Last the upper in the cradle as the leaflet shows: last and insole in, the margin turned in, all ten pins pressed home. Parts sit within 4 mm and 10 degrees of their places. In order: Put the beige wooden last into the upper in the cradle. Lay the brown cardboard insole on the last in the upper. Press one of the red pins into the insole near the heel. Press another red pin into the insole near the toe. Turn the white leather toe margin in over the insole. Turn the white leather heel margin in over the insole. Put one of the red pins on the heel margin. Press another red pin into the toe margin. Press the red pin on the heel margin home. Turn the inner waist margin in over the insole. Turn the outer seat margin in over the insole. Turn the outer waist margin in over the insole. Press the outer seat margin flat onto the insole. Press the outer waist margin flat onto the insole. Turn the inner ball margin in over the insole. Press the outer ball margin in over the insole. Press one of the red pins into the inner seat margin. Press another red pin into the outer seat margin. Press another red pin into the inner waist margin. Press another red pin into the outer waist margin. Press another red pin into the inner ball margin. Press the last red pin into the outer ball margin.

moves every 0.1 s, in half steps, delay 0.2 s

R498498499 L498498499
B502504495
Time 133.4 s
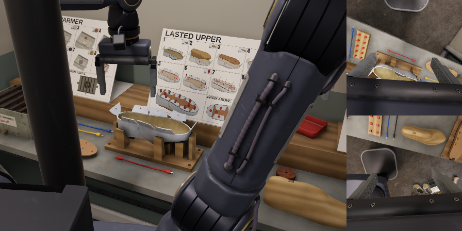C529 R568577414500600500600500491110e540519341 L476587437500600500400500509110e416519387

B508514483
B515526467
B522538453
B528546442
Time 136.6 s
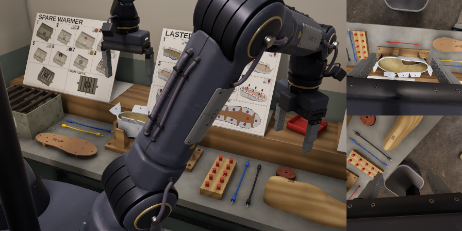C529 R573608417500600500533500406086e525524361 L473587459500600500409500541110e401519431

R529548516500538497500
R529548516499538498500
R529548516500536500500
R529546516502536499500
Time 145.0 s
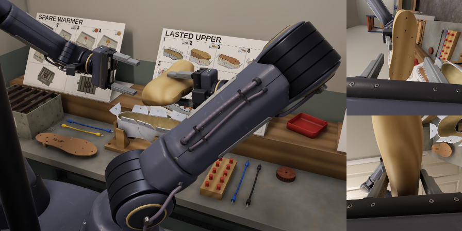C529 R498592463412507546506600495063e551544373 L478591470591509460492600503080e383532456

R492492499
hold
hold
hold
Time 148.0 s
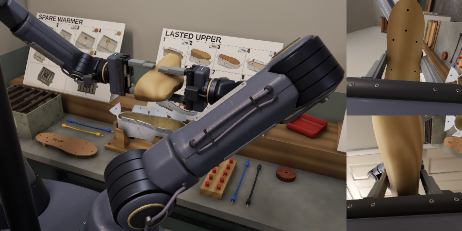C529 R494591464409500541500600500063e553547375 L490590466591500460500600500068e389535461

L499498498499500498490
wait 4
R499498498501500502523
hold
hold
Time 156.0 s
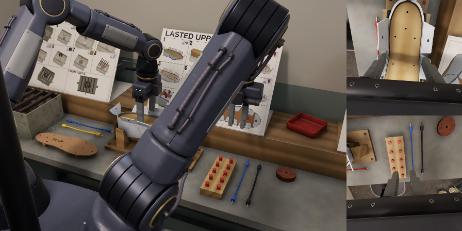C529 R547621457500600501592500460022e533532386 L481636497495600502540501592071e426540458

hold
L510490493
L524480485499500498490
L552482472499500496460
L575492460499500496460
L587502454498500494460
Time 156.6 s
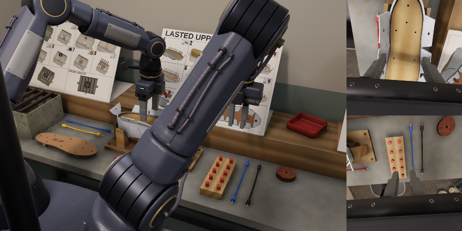C529 R547621457500600501592500460022e533532386 L487633494496600501540500592071e429540456

L583506457498500494474
L556518472
L528528484
L508528494
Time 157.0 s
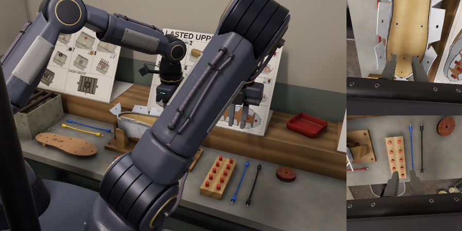C529 R548621457500600501592500460022e533532386 L504635486499600500540500592030e439545454

L500522497
L497516500
L497512500
L497508500
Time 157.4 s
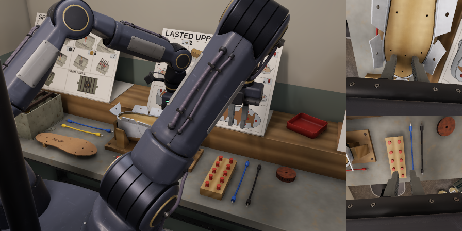C529 R547621457500600501592500460022e533532386 L505640485500600500540500592030e441547455

hold
hold
L497488500
L493468500
L475442503
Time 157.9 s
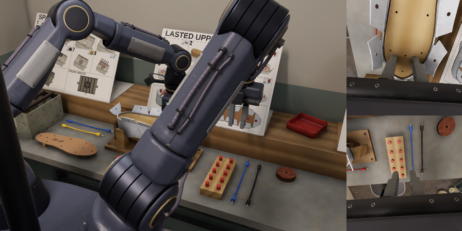C529 R548621458500600501592500460022e533532386 L505639486500600500540500592030e441548455

L451432504502500499540
R496498498499500498500 L420452509500500500540
R497498500 L397478515500500500540e429456497
L387494518500500500540e426460497
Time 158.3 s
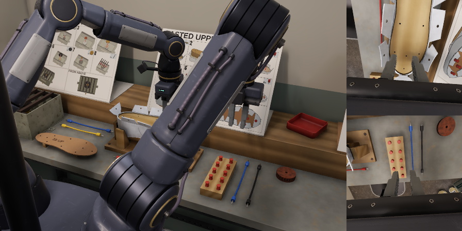C529 R547621457500600500592500460022e533532386 L496629487500600500540500592034e431539453

L387496515e425466495
L387496515e425472495
L389496517e426476494
L386496516e429478490
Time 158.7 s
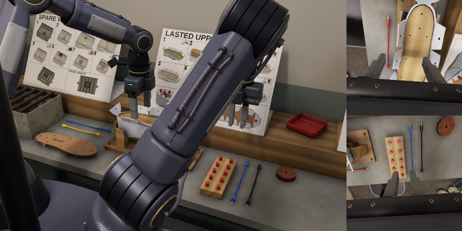C529 R547621457500600500592500460022e533532386 L469628491500600501540499592074e415531452

L386496516
L386498516
L386504516
L387516515
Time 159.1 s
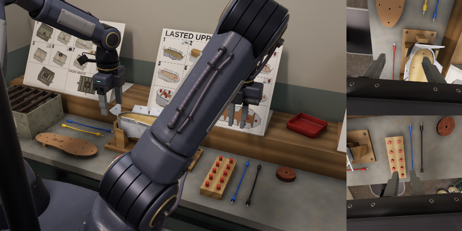C529 R547621458500600500592500460022e533532386 L449627495500600501540499592074e399527450

L390526516
L396536514
L399542514
L401546513
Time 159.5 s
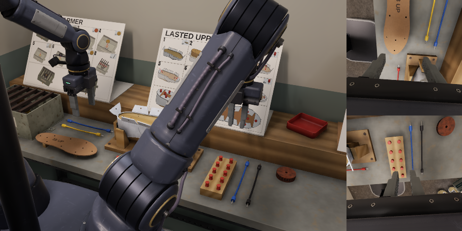C529 R547621458500600500592500460022e533532386 L425633499500600500540499592074e388526448

L405544512
L427532509
L450520507
L477508502500500500500
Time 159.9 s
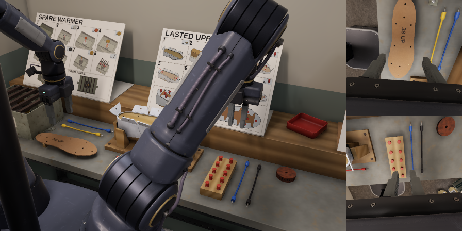C529 R547621458500600500592500460022e533532386 L407642502500600500540500592074e383528450

L493502500
hold
hold
hold
hold
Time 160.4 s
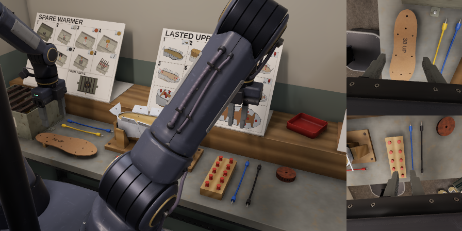C529 R547621458500600500592500460022e533532386 L404643502500600500540500592074e382529451

L500500497
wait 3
L500514500
L500532500
L500554500
L499568498
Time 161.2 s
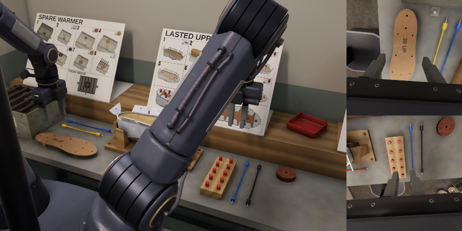C529 R547621458500600500592500460022e533532386 L404645502500600500540500592074e383530453

L499568498
L499558498
L500546497
L500530497
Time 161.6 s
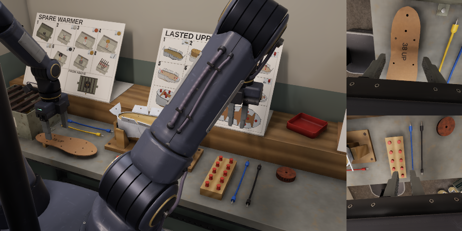C529 R547621458500600500592500460022e533532386 L404660503500600500540500592074e386537462

L499514498
hold
hold
L499498498500500500460
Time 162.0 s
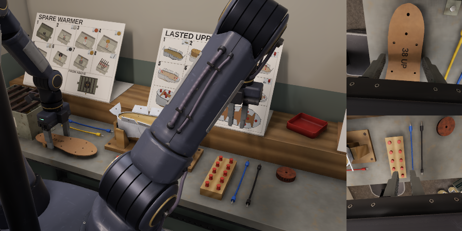C529 R547621458500600500592500460022e533532386 L404665502500600500540500592074e387539465

L500498497500500500460
L500498497500500500460
L499498498500500500460
L499500498500500500490
L500500500500500500490
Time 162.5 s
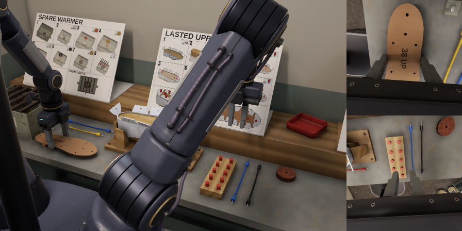C529 R547621458500600500592500460022e533532386 L404665502500600500540500592065e387539465

L500498500500500500490
hold
hold
hold
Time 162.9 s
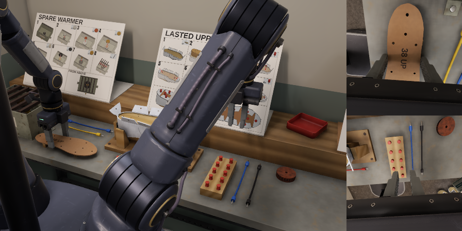C529 R547621458500600500592500460022e533532386 L404665503500600500540500592065e387539465

L500500497
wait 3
L499484498
L498466497
L497440492
L496422488e488458447
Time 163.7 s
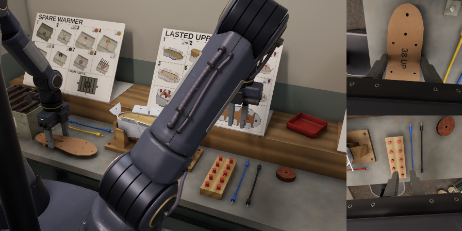C529 R547621458500600500592500460022e533532386 L404661502500600500540500592065e386537463

L497406490
L500398493
L510398493
L525406490
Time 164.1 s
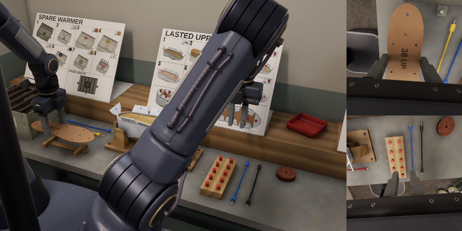C529 R547621458500600500592500460022e533532386 L403646501500600500540500592065e382528450

L551432482
L578458475
L595482471
L599494470
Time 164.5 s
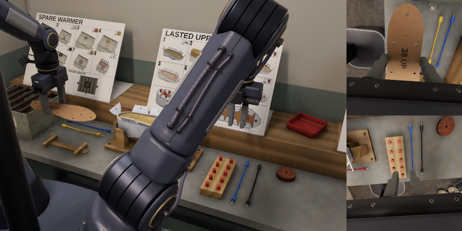C529 R547621458500600500592500460022e533532386 L414628497500600500540500592065e382524442

L601500469
L598500468
L600500467
L598498468
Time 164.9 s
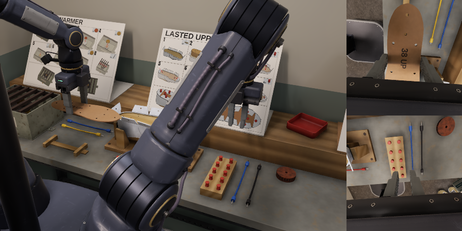C529 R547621458500600500592500460022e533532386 L432627492500600500540500592065e390524445

L601498469
L598498468
L596498469
L589496472
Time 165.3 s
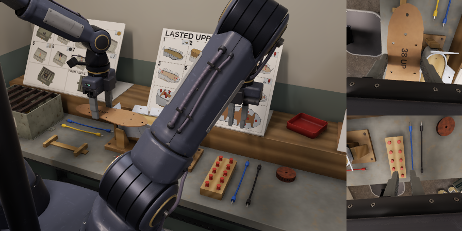C529 R547621458500600500592500460022e533532386 L453627485500600500540500592065e402526448

L568494478
L544494485
L520496493
hold
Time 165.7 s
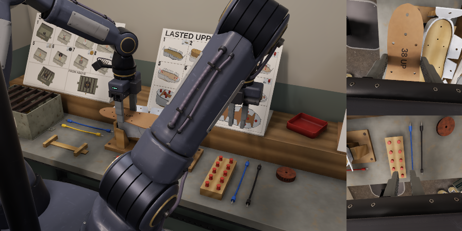C529 R547621458500600500592500460022e533532386 L471626480500600500540500592065e411528449

hold
hold
hold
hold
L496498498
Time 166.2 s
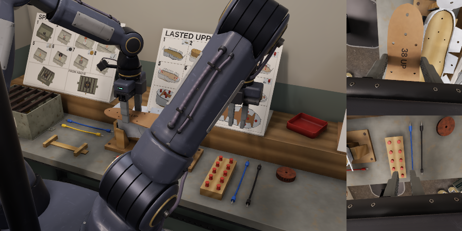C529 R547621458500600500592500460022e533532386 L472626479500600500540500592065e412528449

hold
L497498500
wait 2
L504500512501500502500
L510500527502500503500
L521500549502500506500
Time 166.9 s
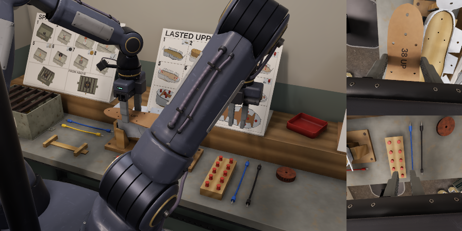C529 R547621457500600500592500460022e533532386 L472626480500600500540500592065e412528449

L529502563504500509500e552532524
L531506569504500509500e558538525
L525510558506500508500
L515520538505500506500
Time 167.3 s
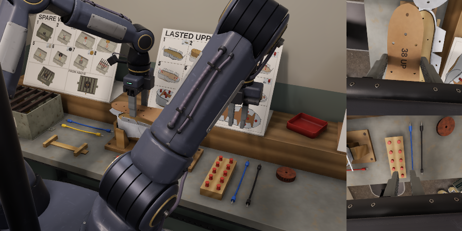C529 R548621458500600500592500460022e533532386 L478627493494600502540501592065e421534454

L505530514504500505500
L498528504502500503500
L497522500
L497516500
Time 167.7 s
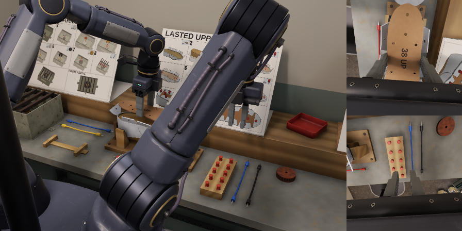C529 R547621458500600500592500460022e533532386 L480633498489599504540500592065e427539457

L498516497500500500510
L498510497500500500504
hold
L497498500
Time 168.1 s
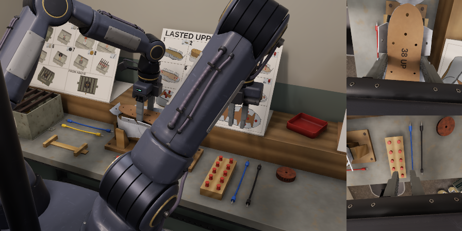C529 R547621458500600500592500460022e533532386 L480636498489599504540500592065e428540457

hold
hold
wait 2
R489510491 L499484498
R477524482 L494468499
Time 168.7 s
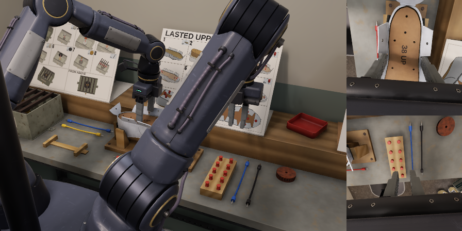C529 R547621458500600500592500460022e533532386 L480636498489599504540500592069e428540457

R463544470 L474456504
R449562460 L448452510500500497460
R440574455 L421464518499500496460
R439576453 L405478519496500495460
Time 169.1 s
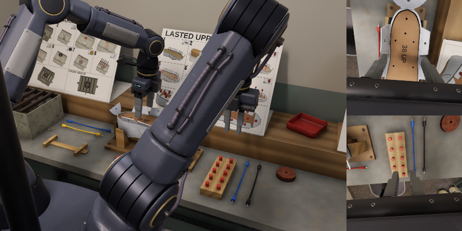C529 R542628453500600500592500460022e533531385 L477629499489599505540500592069e423536456

R445578458e510512517 L399488521496500495460
R454578464e513518528 L399490521498500494471
R474562477 L402490522499500496500
R486544488 L398490523498500497500
